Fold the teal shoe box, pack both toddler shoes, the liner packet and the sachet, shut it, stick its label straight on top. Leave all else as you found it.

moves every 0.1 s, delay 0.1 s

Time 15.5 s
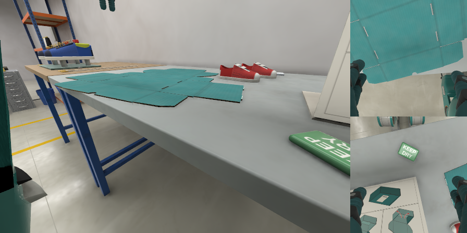C525 R552474282500600501432500573126t500425646i512574647m488574647e608430234 L472466350499600501568501426126t500575645i512426647m488426647e408424313 E547526

hold
R500498500 L500498500
R500493500e500502503 L500493500e500489496
R500487500e499500504 L500487500e500479494
R499482500e498493503 L500482499e500475494
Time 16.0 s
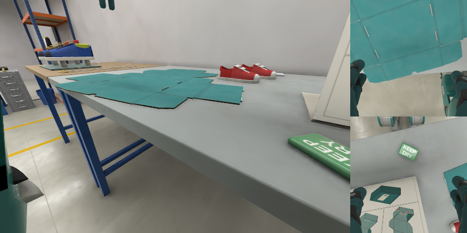C525 R551474282500600501432500573126t500425646i512574647m488574647e607432234 L472465349500600501567501426126t500575645i512426647m488426647e408424312 E547526

R499477499500500499500e497488502 L500477499501500499500e500476496
R500473500501500499500e496485501 L500473500e499476497
R500476500e497483499 L499476500e500477499
R500480499e497483498 L499479500e499478500
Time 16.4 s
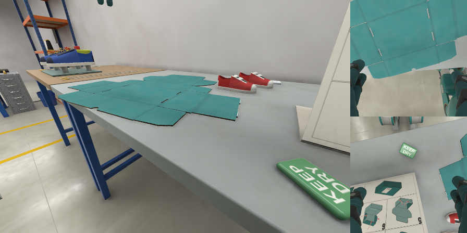C525 R551472281501600502432499573126t500425646i512574647m488574647e606435235 L471464349501600502568501426126t500575645i512426647m488426647e407421310 E547526

R500478500e496482498 L500478500e499478500
R500479500e496481498 L500479500e499478500
R499480500e496481497 L500480500e498479501
R499479500500500499500e495480496 L500479500e497479501
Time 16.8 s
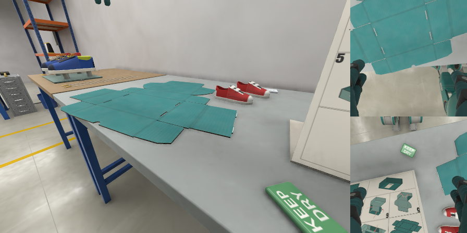C525 R550472280501600502432499573126t500425646i512574647m488574647e603437233 L470464348501600501568501426126t500575645i512426647m488426647e406422309 E547526

R500478500e495479495 L499478499501500499500e497479501
R500479499501500500500e495479494 L499479499e496480502
R499479499501500500500e494479493 L500479500e497480504
R500480500e493479492 L500479500e498481505
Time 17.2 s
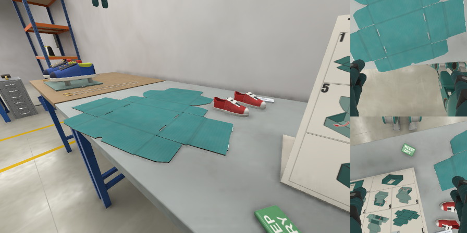C525 R548474279502600503432499573126t500425646i512574647m488574647e600440230 L469466346501600502568501426126t500575645i512426647m488426647e404424309 E547526

R500480500e492480492 L499481500e498484507
R500482500e490482491 L500482500e498488509
R500485501e489483490 L500484501500500501500e499493512
R501491501499500501500e488487489 L501490502499500501500e501500515
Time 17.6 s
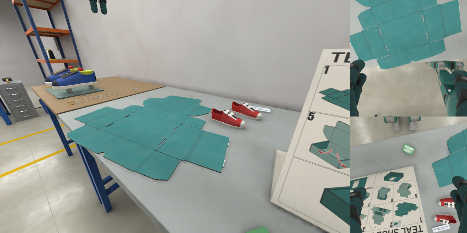C525 R547478278502600502432500573126t500425646i512574647m488574647e595443225 L468469345501600502568501426126t500575645i512426647m488426647e402430311 E547526

R502498501e492498493 L502497502499500501500e503505513
R502503501499500501500e498506499 L502502502499500501500
hold
hold
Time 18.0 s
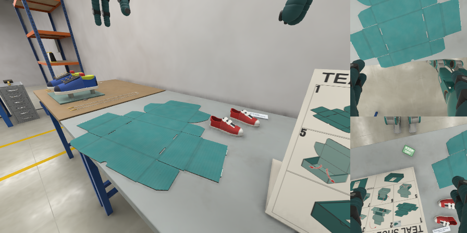C525 R548485278500600500432500573126t500425646i512574647m488574647e592448222 L468476346499600500568500426126t500575645i512426647m488426647e403438316 E547526

R499495500 L499496499501500500500
hold
E495501
E475503
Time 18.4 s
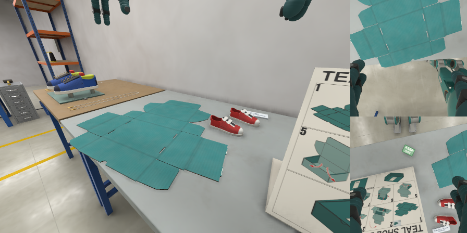C525 R548483278500600501432500573126t500425646i512574647m488574647e592448222 L468475346499600500568501426126t500575645i512426647m488426647e403437316 E547526

E443507
E410511
E385514
E374515
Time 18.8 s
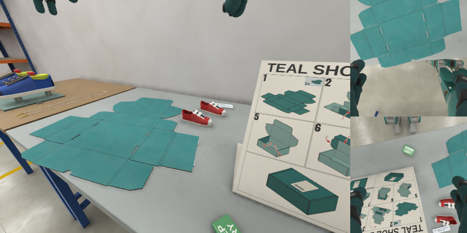C527 R533483288500600501415500553126t500425646i512574647m488574647e590447245 L439474332499600500585501447126t500575645i512426647m488426647e383437287 E532528

E381514
E403512
E438508
hold
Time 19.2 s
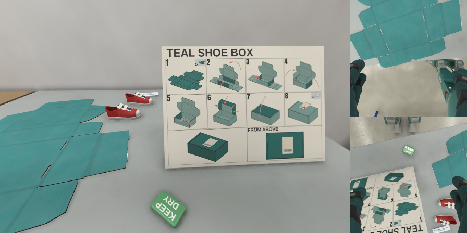C531 R501481294500600501400500506126t500425646i512574647m488574647e572446284 L397473289499600500600501493126t500575645i512426647m488426647e370435222 E504531

hold
hold
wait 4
B500501500
B499504501
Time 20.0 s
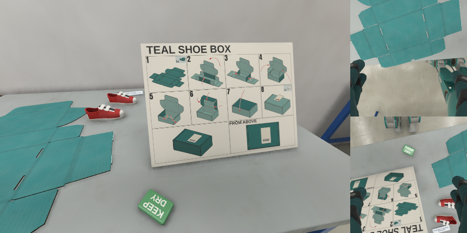C531 R497481294500600501400500499126t500425646i512574647m488574647e568446288 L393473281499600500600501500126t500575645i512426647m488426647e371435213 E500532

B498507501
B497509502
B496512502
B495515503
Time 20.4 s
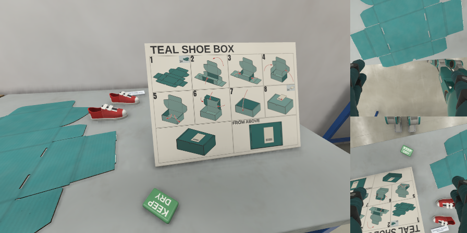C531 R497481294500600501400500499126t500425646i512574647m488574647e568446288 L393473281499600500600501500126t500575645i512426647m488426647e371435212 E500532

B494518503
B494521504
B493523504
B492525505
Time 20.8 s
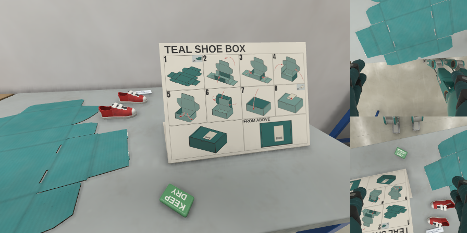C531 R497481294500600501400500499126t500425646i512574647m488574647e567446288 L393472281499600500600501500126t500575645i512426647m488426647e370435213 E500532

B492528505
B491530505
L499500500 B490531506
B490533506
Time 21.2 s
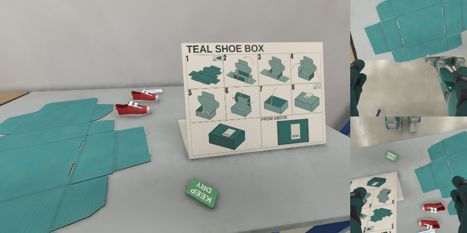C531 R497481294500600501400500499126t500425646i512574647m488574647e567446288 L393472281499600500600501500126t500575645i512426647m488426647e370435212 E500532

B490534506
B489535506
B488537507
B488538507
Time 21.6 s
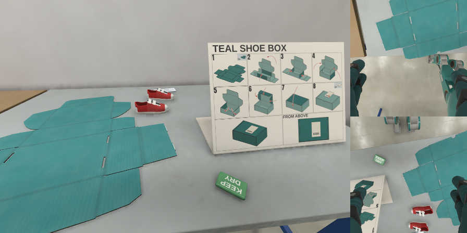C531 R497481294500600501400500499126t500425646i512574647m488574647e568446288 L393472281499600500600501500126t500575645i512426647m488426647e371435212 E500532

B489538507
B489538507
B488538507
B488538507
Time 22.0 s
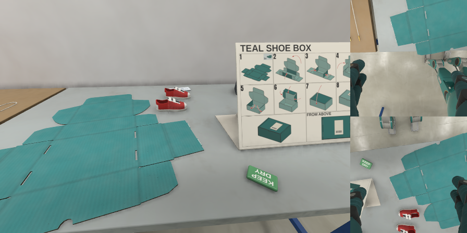C531 R497481294500600501400500499126t500425646i512574647m488574647e568446288 L393472281499600500600501500126t500575645i512426647m488426647e371435212 E500532

B488538507
B488538507
B488537507
B489536507
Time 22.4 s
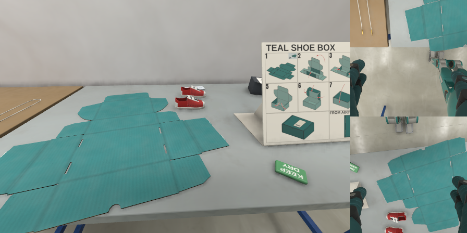C531 R497481294500600501400500499126t500425646i512574647m488574647e568446288 L393472281499600500600501500126t500575645i512426647m488426647e371435213 E500532

B490535506
B490533506
B490532506
B491530506
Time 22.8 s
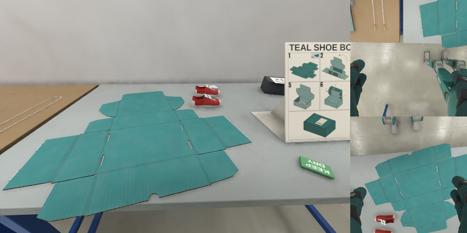C531 R497481294500600501400500499126t500425646i512574647m488574647e568446288 L393472281499600500600501500126t500575645i512426647m488426647e371435212 E500532

B491528505
B492526505
B493523504
B494521504
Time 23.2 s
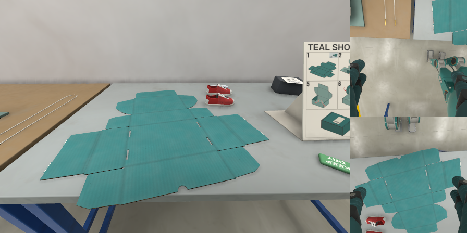C531 R497481294500600501400500499126t500425646i512574647m488574647e566446288 L393472281499600500600501500126t500575645i512426647m488426647e369435212 E500532

B494519503
B495516503
B496513502
B497510502
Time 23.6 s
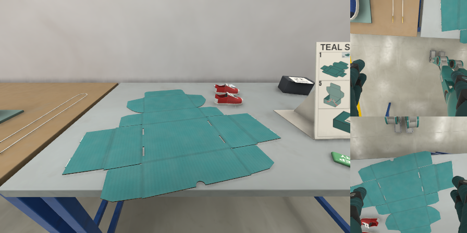C531 R497481294500600501400500499126t500425646i512574647m488574647e568446288 L393473281499600500600501500126t500575645i512426647m488426647e371435213 E500532

B498507501
B499504501
hold
hold
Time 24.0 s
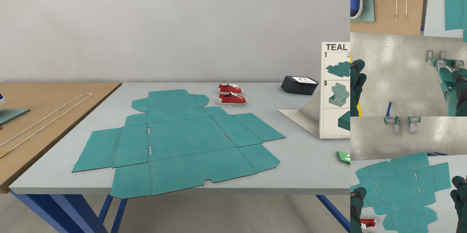C531 R497481294500600501400500499126t500425646i512574647m488574647e568446288 L393472281499600500600501500126t500575645i512426647m488426647e371435213 E500532

hold
L501500500
L503503502500500498500
L508506505500499496500
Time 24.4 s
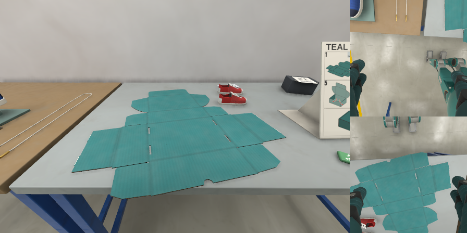C531 R497481294500600501400500499126t500425646i512574647m488574647e568446288 L393472281499600500600501500126t500575645i512426647m488426647e371435213 E500532

L514509508501499494500
L520513510501498491500
L525516512500497488500
L531517514500496486500
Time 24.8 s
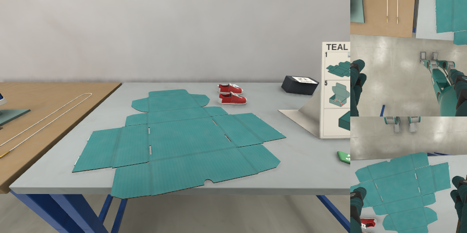C531 R497481294500600501400500499126t500425646i512574647m488574647e568446288 L399476284508600501600491502126t500575645i512426647m488426647e370437215 E500532

L537518515499495483500
L543519515498493480500e499511514
L548518516497491478500e500511516
L553516516495489477500e499515517
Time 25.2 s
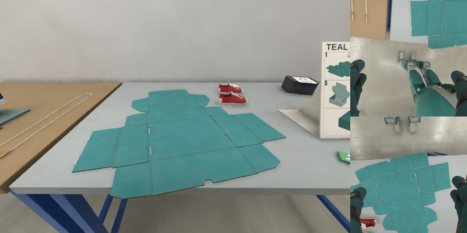C531 R497481294500600501400500499126t500425646i512574647m488574647e568446289 L416484291533594501594467510126t500575645i512426647m488426647e369442221 E500532

L556514515493487475500e500516517
L558512515489485473500e502516520
L559510516486483472500e503520522
L559507517483481473500e504522522
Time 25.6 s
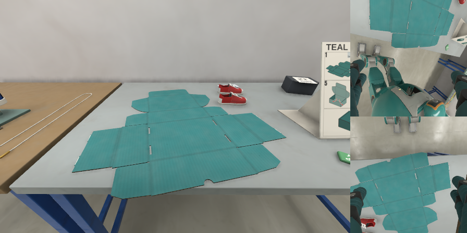C531 R497481294500600501400500499126t500425646i512574647m488574647e568446288 L442491297565576500572438532126t500575645i512426647m488426647e370450230 E500532

L557507517478479473500e505523522
L553506518475478473500e507523522
L548506520473477475500e508523521
L541500523473476477500e508519518
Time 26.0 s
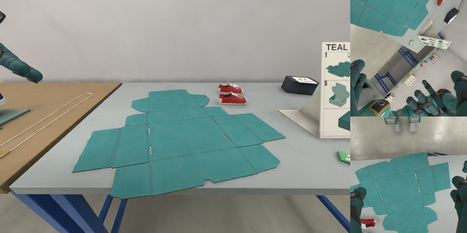C531 R497481294500600501400500499126t500425646i512574647m488574647e568446288 L468493305590544505529434569126t500575645i512426647m488426647e372460241 E500532

L532491526476475479500e507512514
L521483529479475481500e505505510
L513482530480474483500e505501508
L507489530479474485500e505500508
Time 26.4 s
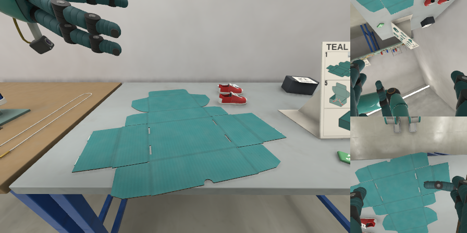C531 R497481294500600501400500499126t500425646i512574647m488574647e568446288 L483490315595521524486459590126t500575645i512426647m488426647e375465248 E500532

L502496527478475488500
L498507522476476490500
L496513517475477492500
L493521512475478495500
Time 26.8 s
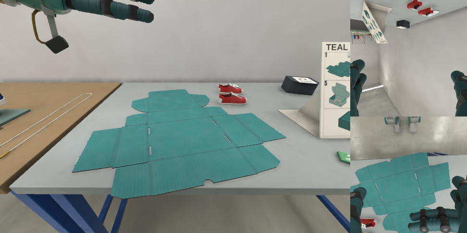C531 R497481294500600501400500499126t500425646i512574647m488574647e568446288 L485487329581516556443501582126t500575645i512426647m488426647e378465251 E500532

L491526506475479498500e505499508
L490530499476480500500e505500507
L489532493476481502500e505499507
L488531488477483503500
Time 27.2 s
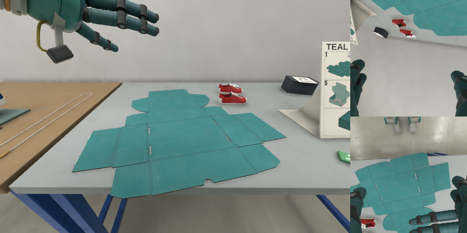C531 R497481294500600501400500499126t500425646i512574647m488574647e568446289 L481497333564534569423529557126t500575645i512426647m488426647e380465255 E500532

L488532483478485505500
L488529481480487506500
L488526478482488507500
L487523477484490507500
